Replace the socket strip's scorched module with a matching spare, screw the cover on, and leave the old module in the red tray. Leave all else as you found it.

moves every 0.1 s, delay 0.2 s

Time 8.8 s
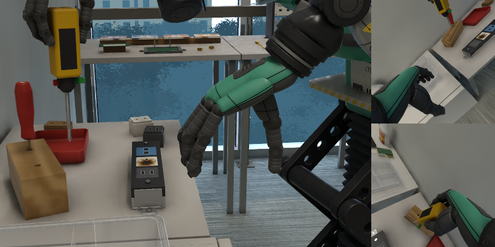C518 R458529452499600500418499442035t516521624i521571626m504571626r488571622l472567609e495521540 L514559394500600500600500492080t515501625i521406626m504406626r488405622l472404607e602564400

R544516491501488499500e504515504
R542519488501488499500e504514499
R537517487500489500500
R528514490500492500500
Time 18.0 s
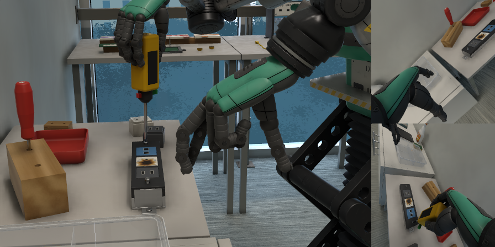C518 R482545494499600501436500423035t515520624i521571626m504571625r488571622l472567609e510533588 L514559394500600500600500492096t515512623i524395625m506394626r490460566l479461560e602563400

hold
Rt502540485r500494498
hold
hold
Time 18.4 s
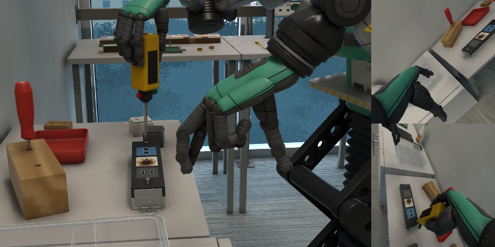C518 R482545494499600501436500423035t515520624i521571626m504571625r488571622l472567609e510533588 L514559394500600500600500492096t515512623i524395625m506394626r490460566l479461560e602563400

hold
hold
hold
hold
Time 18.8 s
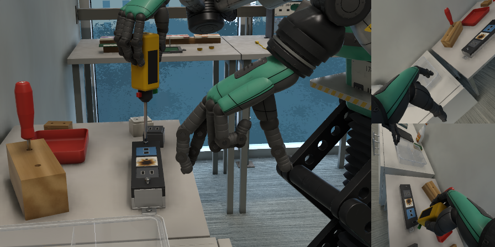C518 R482545494499600501436500423035t515520624i521571626m504571625r488571621l472567609e510533588 L514559394500600500600500492096t515512623i524395625m506394626r490460566l479461560e602563400

hold
hold
hold
hold
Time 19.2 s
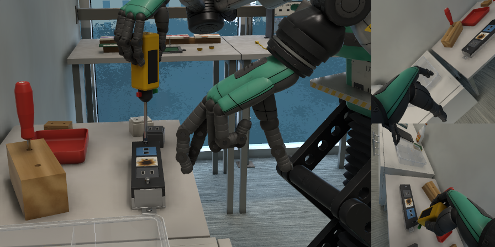C518 R482545494499600501436500423035t515520624i521571626m504571625r488571621l472567609e510533588 L514559394500600500600500492096t515512623i524395625m506394626r490460566l479461560e602563400

hold
R499509501
R499510501
hold
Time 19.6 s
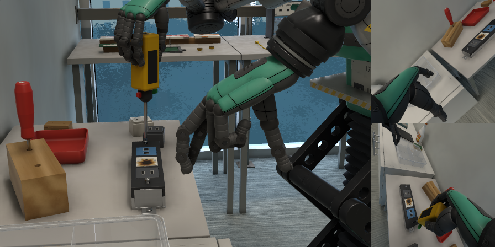C518 R482545494499600501436500423035t515520624i521571626m504571625r488571621l472567609e510533588 L514559394500600500600500492096t515512623i524395625m506394626r490460566l479461560e602563400

Rt504540484i499477493m500488496r500495499
R499510501
hold
hold
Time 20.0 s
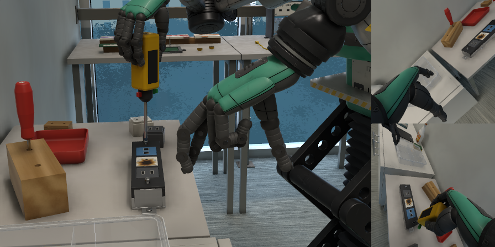C518 R482545494498600501436500423035t517521624i520571625m503571625r487570621l472567609e510533588 L514559394500600500600500492096t515512623i524395625m506394626r490460566l479461560e602563400

hold
hold
hold
hold
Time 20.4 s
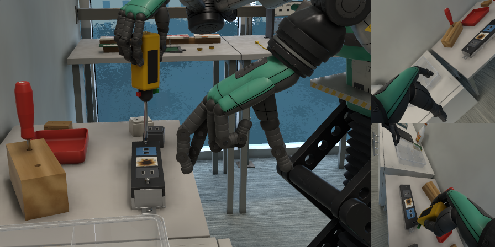C518 R482545494498600501436500423035t518521624i520572625m503571625r487569621l472567609e510533588 L514559394500600500600500492096t515512623i524395625m506394626r490460566l479461560e602563400

hold
hold
hold
hold
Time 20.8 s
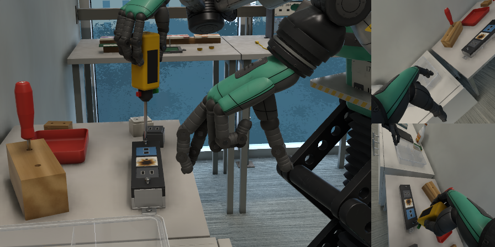C518 R482545494498600501436500423035t518521624i520572625m503571625r487569621l472567609e510533588 L514559394500600500600500492096t515512623i524395625m506394626r490460566l479461560e602563400

hold
hold
R499512501
R499513501
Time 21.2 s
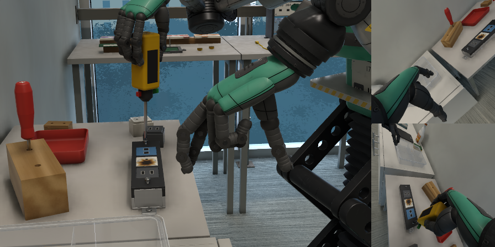C518 R482545494498600501436499423035t518521624i520572625m503571625r487569621l472567609e510533588 L514559394500600500600500492096t515512623i524395625m506394626r490460566l479461560e602563400

hold
R499513502
hold
hold
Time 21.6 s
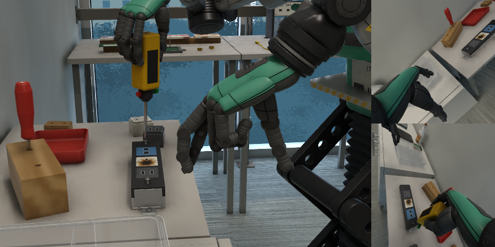C518 R482545494498600501436499423035t518521624i520572625m503571625r487569621l472567609e510533588 L514559394499600500600501492096t515512623i524395625m506394626r490460566l479461560e602563400

R499512502
R499508502501501498500
R499504501501502498500
R498501500501506499500
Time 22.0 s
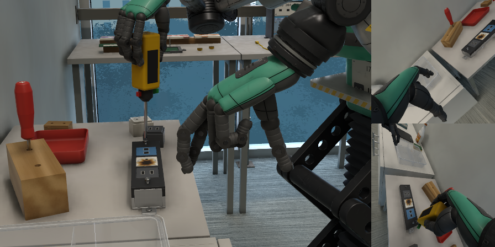C518 R482545494499600501436500423035t518521624i520572625m503571625r487569621l472567609e510533588 L514559394500600500600500492096t515512623i524395625m506394626r490460566l479461560e602563400

R499498500500509499500
R500496500500512499500
R500495500500514500500
R500494500500511500500
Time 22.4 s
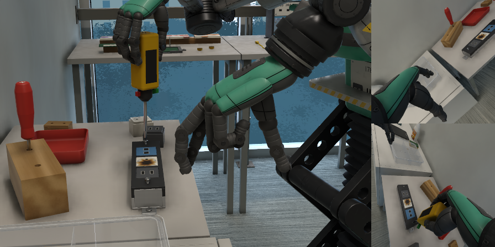C518 R481545494500600501429501430035t518521624i520572626m503571625r487570621l472567609e509533586 L514559394500600500600500492096t515512623i524395625m506394626r490460566l479461560e602564400

R501495499501506500500
R500495500
R500494500500501500500
hold
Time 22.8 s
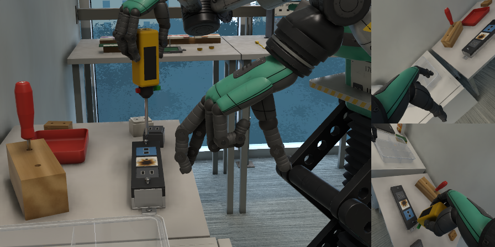C518 R481543494500600502420501440035t518521624i520572626m503571625r487570621l472567609e507533583 L514559394500600500600500492096t515512623i524395625m506394626r490460566l479461560e602563400

hold
hold
R500493500
R500488500
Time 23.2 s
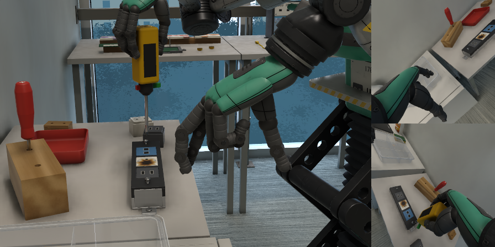C518 R481542494500600501419501441035t518521624i520572626m503571625r487570621l472567609e507533583 L514559394500600500600500492096t515512623i524395625m506394626r490460566l479461560e602563400

R501490500
hold
hold
hold
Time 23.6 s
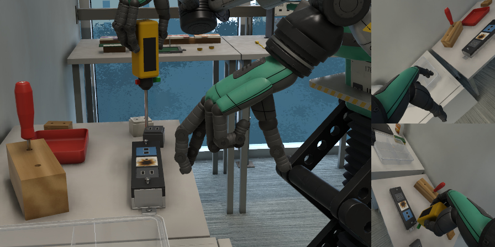C518 R481539494500600501419501441035t518521624i520572626m503571625r487570621l472567609e506532582 L514559394500600500600500492096t515512623i524395625m506394626r490460566l479461560e602563400

R495499495 L497502508500499500500m500501500
R489498488500501500500 L493504518t500498501i500501500m500503499
R480496479500503500500 L488508531500498500500
R472495471500504500500 L483511543500497500500t500496501i500502500m500501500
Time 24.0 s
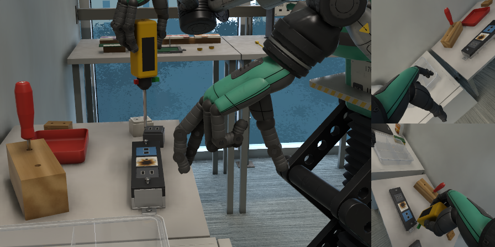C518 R479538491500600501419501441035t518521624i520572626m503571625r487570621l472567609e504532579 L512560398500600500600500493096t515511623i523396625m506395625r490460566l479461560e601564401

R466494464500504500500 L480513551500497500500t500496501i500498499m500501500e483510517
R463493461500504500500 L478513554500497500500t500490502i501500500m500505501r500500499l500500499e479511520
R462493460499505501500 L478514555500496500500t500498500i501499499m500505500r500501500
R463493460499505501500 L479514555501496501500t500498500m500505500
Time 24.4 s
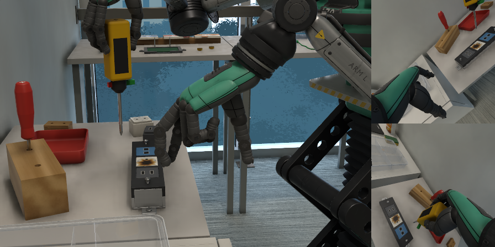C518 R463536474501600502415502447035t518521624i520572626m503571625r487570621l472567609e498530562 L502566422501600500600499498087t515503625i523402627m506400626r490460566l479461559e594568407

R463493460499505501500 L479514556501497501500r500500501
R463493460499504501500 L479514556500497501500t500497499i500499498m500504500
R465494463500504501500 L479514555500497500500t500497500i500496499m500502500r500499500
R469495467500504501500 L479513555500497500500t500486501i500501500m500508500r500500498l500500498e475500524
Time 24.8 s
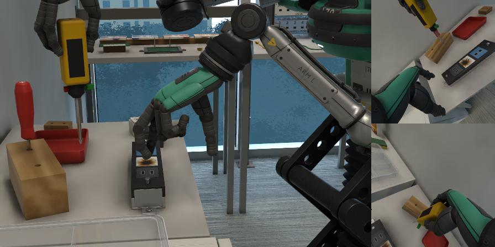C518 R449534459501600501412502452035t518521624i520572626m503571625r487570621l472567609e495523542 L493572443500600500600500503084t515502625i524404627m506404625r490460566l479461559e583571418

R477495475499503501500 L480512553500497501500t500498500i500499499m500503500r499500500l500500501e472493511
R486496485499502501500 L482512548500497501500t500500499i500504499m500502500r500500501l500500501e471487501
R494497493 L486509536t500503499i500499499m500501500r500500501e476487498
L491505523501499500500t500490500i500501501m500506500r500500498l501500499e484490498
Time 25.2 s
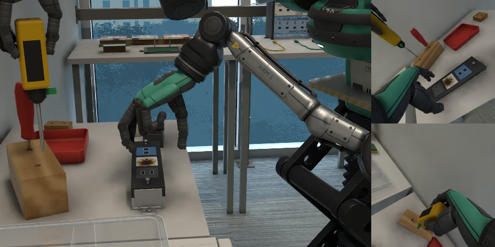C518 R438533448502600501410502456035t518521624i520572626m503571625r487570621l472567609e496516528 L484578465500600499600500508075t515497625i524404626m506409625r490460566l478461559e571568424

L497503511t500501500i500503500m501500500r500500499l501500500e493495498
Lt500503500i500502499m500498500
Lr500500501l500500501
Lt500501500m500499500
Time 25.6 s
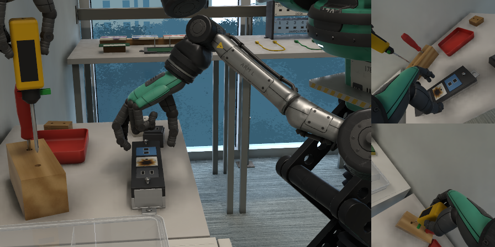C518 R438532447501600500410501456035t518521624i520572626m503571625r487570621l472567609e496515528 L481580472500600500600500509072t515496625i524407626m506410625r490460565l479461559e566565424

Lt500501500i500503500
Li500503500
L500500500
L499503499e499499497
L499506499500499500500e499498494
L498512498e502499495
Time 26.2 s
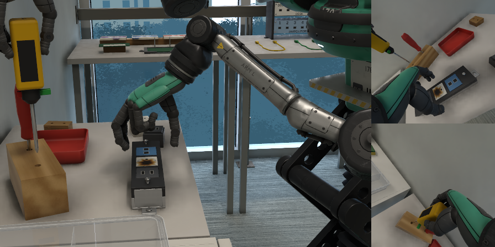C518 R438532447501600500410501456035t518521624i520572626m503571625r487570621l472567609e496515528 L481580471500600500600500508074t515498625i524409625m506409625r490460566l479461560e566565423

L497516498500499500500
L499516499
L500515500
L500511500
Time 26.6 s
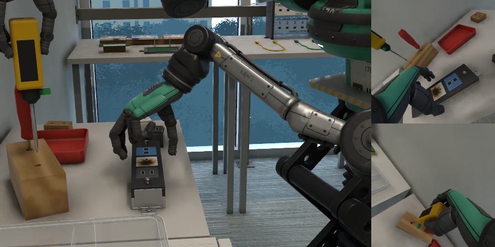C518 R438532447501600500410501456035t518521624i520572626m503571625r487570621l472567609e496515528 L480586471500600500600500510074t515498625i524409625m506409625r490460566l479461560e568565422

L500507500
L501503500
hold
hold
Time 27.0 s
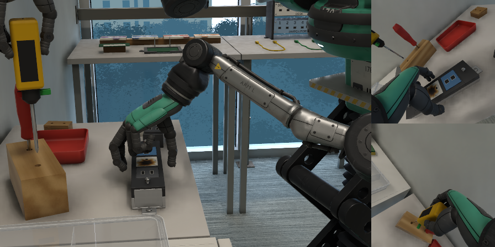C518 R438532447501600500410501456035t518521624i520572626m503571625r487570621l472567609e496515528 L480590470500600500600500510074t515498625i524409625m506409625r490460566l479461560e569566422

Lt500498500i500504500m500503500
Lt500496500i500506500m500505500
Li500506500m500505500
Lt500496500i500506500m500505500
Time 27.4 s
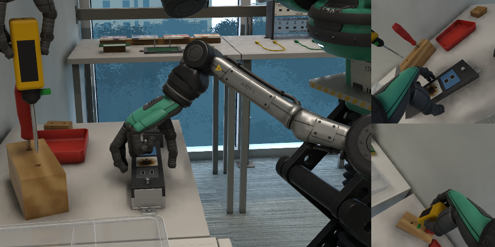C518 R438532447501600500410501456035t518521624i520572626m503571625r487570621l472567609e496515528 L480590470500600500600500510068t515496625i524413625m506413625r490460566l479461560e569566422

Lt500496500i500506500m500505500
Lt500496500i500505500m500505500
Lt500496500i500500501m500505500
Lt500496500i500499500m500505500
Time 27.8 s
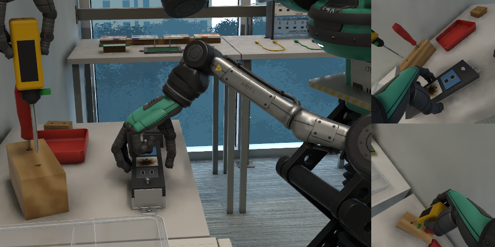C518 R438532447501600500410501456035t518521624i520572626m503571625r487570621l472567609e496515528 L480590470500600500600500510059t515492625i524418625m506418625r490460566l479461560e569566422

Lt500496500m500500499
Lt500496500m500499500
Lt500496500
Lt500495499i500504500m500505499r500500499l500500499
Lt501488498i499508499m500509498r500500497l500500497
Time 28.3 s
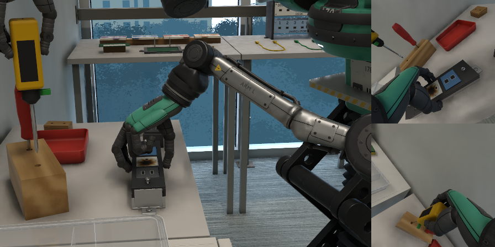C518 R438532447501600500410501456035t518521624i520572626m503571625r487570621l472567609e496515528 L480590471500600500600500510053t515486624i524418625m506419625r490460566l479461559e569566422

Lt501481497i499511499m500512497l501500497
Lr500500497l501499497
Lt501480497i499510499m499512498r500500497l501499497
Lr500500497
Lr500500497l500500498
hold
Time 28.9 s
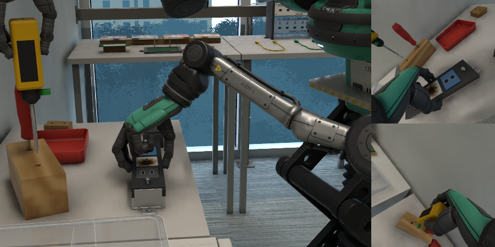C518 R438532447501600500410501456035t518521624i520572626m503571625r487570621l472567609e496515528 L480590470500600500600500510051t515486624i523420625m506420625r490460561l479460555e569566422

Lr500499497l500500498
hold
hold
L501498500i500510499r500499499l500499499
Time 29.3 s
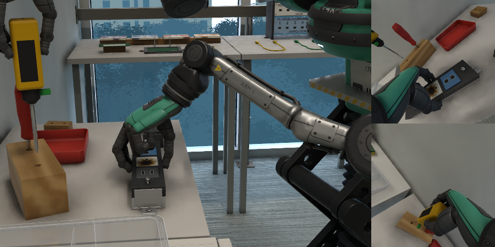C518 R438532447501600500410501456035t518521624i520572626m503571625r487570621l472567609e496515528 L480590471500600500600500510051t515486624i523420625m506420625r490459558l479460552e569566422

hold
hold
Lr499499499l500499499
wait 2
L501497500
L501495500
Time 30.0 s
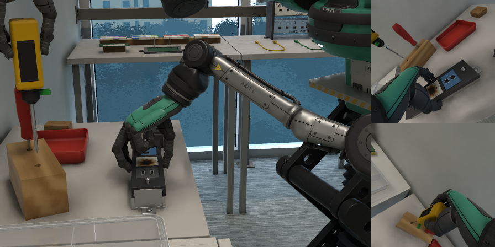C518 R438532447501600500410501456035t518521624i520572626m503571625r487570621l472567609e496515528 L480590470500600500600500510051t515486624i524420625m506420625r490458556l478458551e569566422

L501495500
L501496500
hold
hold
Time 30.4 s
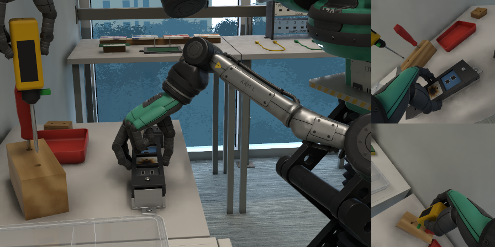C518 R438532447501600500410501456035t518521624i520572626m503571625r487570621l472567609e496515528 L480588470500600500600500510051t515486624i524420625m506420625r490458556l478458551e569566422

Rt502539485m501487496r501495499
hold
hold
L501498501
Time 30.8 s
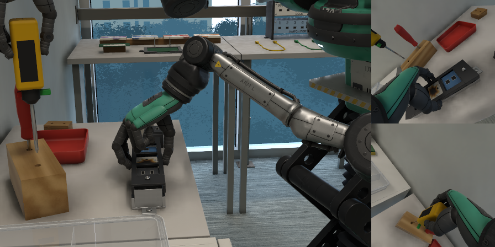C518 R438532447501600500410501456035t519521624i520572626m503571625r487569621l472567609e496515528 L480588470500600500600500510051t515486624i524420625m506420625r490458556l478458551e568566422

L501497501
hold
hold
hold
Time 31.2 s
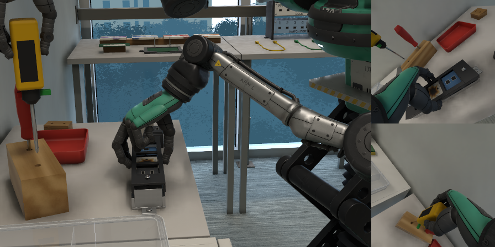C518 R438532447501600500410501456035t519521624i520572626m503570625r488569621l472567609e496515528 L480588470500600500600500510051t515486624i524420625m506420625r490458556l478458551e568566422

R500504501
R500510501500500501500
R500512501
R500510501
R501510501
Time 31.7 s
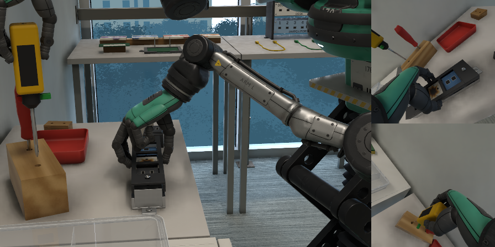C518 R438536447500600500410500456035t519521624i520572626m503570625r488569621l472567609e496518529 L480588471500600500600500510051t515486624i524420625m506420625r490458556l478458551e568566422

R501510500
R501505500
hold
hold
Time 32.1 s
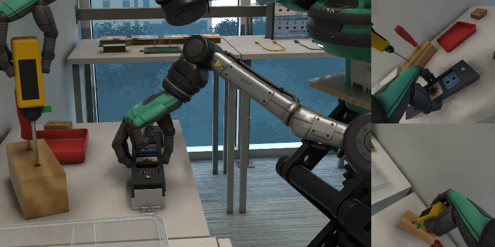C518 R437541447500600500410500456035t519521624i520572626m503570625r488569621l472567609e497520530 L480588471500600500600500510051t515486624i524420625m506420625r490458556l478458551e568566422

hold
hold
hold
R501497500
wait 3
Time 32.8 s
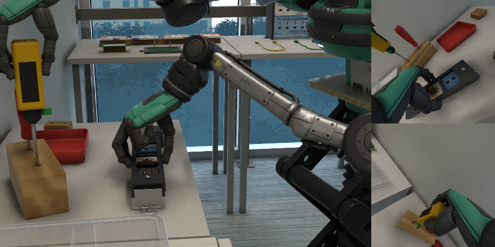C518 R438540447500600500410500456035t519521624i520572626m503570625r488569621l472567609e497520530 L480588471500600500600500510051t515486624i524420625m506420625r490458556l478458551e568566422

R501509501
R501520501e500508505
R501525500 L501499500
R501522500
R501517500
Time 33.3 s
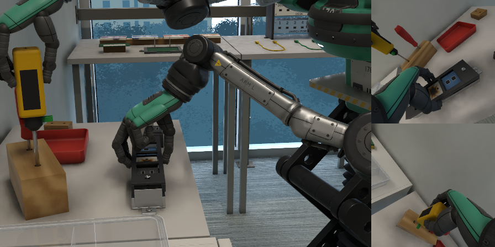C518 R438546447500600500410500456035t519521624i520572626m503570625r488569621l472567609e497523531 L480588471500600500600500510051t515486624i524420625m506420625r490458556l478458551e568566422

R501510500
R501504500
R501500501
Rt500539485m501487495
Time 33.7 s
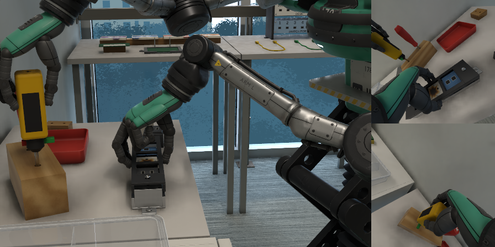C518 R438554447500600500410500456035t519521624i520572626m503570625r488569621l472567609e498526532 L480588470500600500600500510051t515486624i524420625m506420625r490458556l478458551e568566422

hold
R501499500t499530490i501482495m501490496r500496499
Rt500511498i500494499m500497499r500499500
Rt500499500i500501500m500501500r500501500l500501500
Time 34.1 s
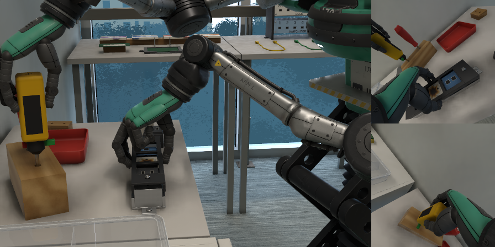C518 R438554447500600500410500456035t519521624i520572626m504570625r488569621l472567609e498526532 L480588470500600500600500510051t515486624i524420625m506420625r490458556l478458551e568566422

Rt500499500i499501500m500501500r500501500l500502500
Rt500499500i500502500m500502500r500502500l500503500
Rt500499500i500502500m500502500r500503500l500503500
Rt499495500i500505500m500505500r500506500l500507500
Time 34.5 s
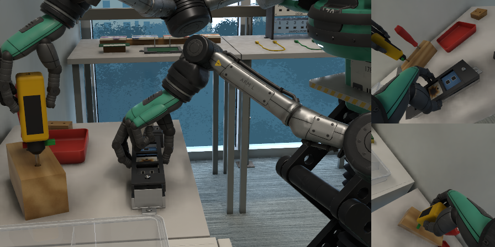C518 R438554447500600500410500456041t519518624i520574626m504573625r487571622l472569609e498526532 L480588470500600500600500510051t515486624i524420625m506420625r490458556l478458551e568566422

Rt498491500i500509500m500510500r500511500l501512500
Rt497490500i501511500m500512500r500513500l501515500
Ri501507500l501510500
Rt498497500r500505500
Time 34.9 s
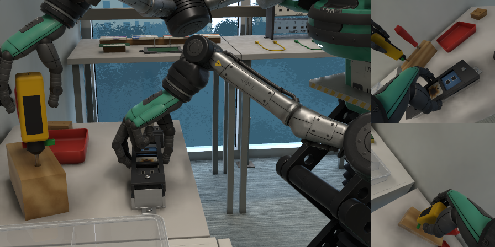C518 R438554447500600500410500456061t517509624i520585626m504584626r487584622l473584609e498526532 L480588470500600500600500510051t515486624i524420625m506420625r490458556l478458551e568566422

Rl500502500
R501498500l500502500
R501494500l500502500
R501488500r500501500l500502500
R500480500
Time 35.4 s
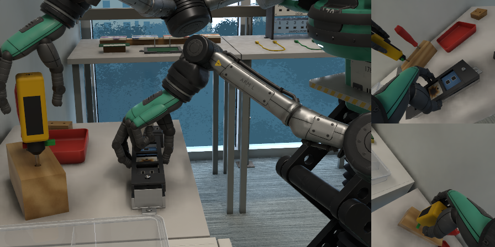C518 R438553447500600500410500456064t516507624i521586626m504586625r487587622l473588609e498526532 L480588470500600500600500510051t515486624i524420625m506420625r490458556l478458551e568566422

R500472500i500501500m500501500
R501468500
R501469500
R501477500
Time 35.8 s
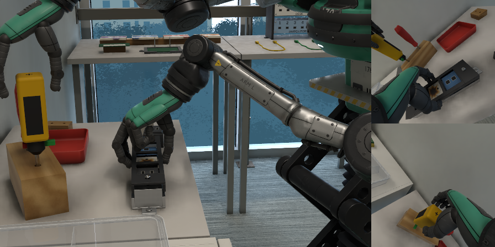C518 R438544447500600500410500456065t516507624i521587626m504587625r487587622l473589609e497521530 L480588470500600500600500510051t515486624i524420625m506420625r490458556l478458551e568566422

R501485500
R501492500
hold
hold
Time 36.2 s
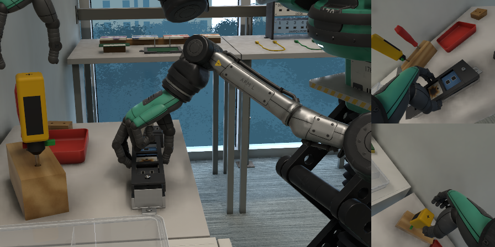C518 R438535447500600500410500456065t516507624i521587626m504587625r487587622l473589609e496517529 L480588470500600500600500510051t515486624i524420625m506420625r490458556l478458551e568566422

hold
Rt499498500i501503500m501501500r500499500
Rt499492500i501509500m501506500r500484496l500493501
Rt500486500i502512500m502513500r501461479l504468497
Rt500484499i502515498m502516500r502458459l507451474
Rt500489498m502513499r503472455l505462451
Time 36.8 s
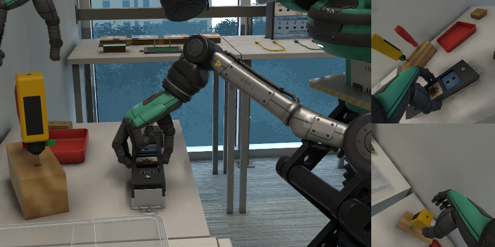C518 R438535447500600500410500456081t515499625i522596626m505594626r487567615l474575612e496517529 L480588470500600500600500510051t515486624i524420625m506420625r490458556l478458551e568566422

Rm501507500r502491471l501486457
Rl500501480
Rr500500497l500501496
Rr500501496l500501497
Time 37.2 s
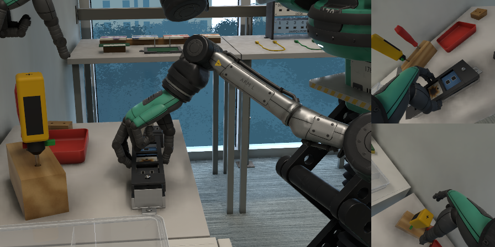C518 R438535447500600500410500456096t515488623i523606624m507607626r490539571l479538563e496517529 L480588470500600500600500510051t515486624i524420625m506420625r490458556l478458551e568566422

Rl500501497
Rr500500498
Rr500500499
Li498511499m501512497r500499499
hold
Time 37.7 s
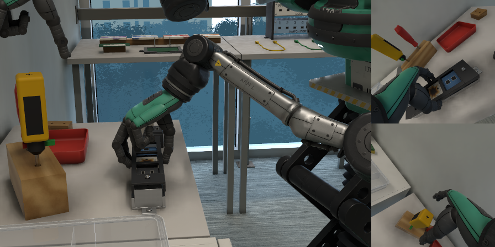C518 R438535447500600500410500456096t515488623i523606624m507607626r490540566l479539560e496517529 L480588470500600500600500510051t515486624i523420625m507420625r490457556l478458551e568566422

L501496500
L501490500
L504483498
L510477492
L518476484
L528481476
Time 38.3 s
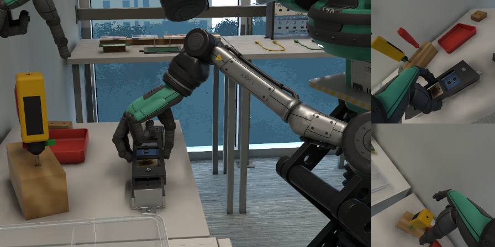C518 R438535447500600500410500456096t515488623i523606624m507607626r490540566l479539560e496517529 L481583470500600500600500510051t515486624i523420625m507420625r490457556l478458551e568565421

L535485471
L537487469e529498470
R500499500 L533488469
L524489470
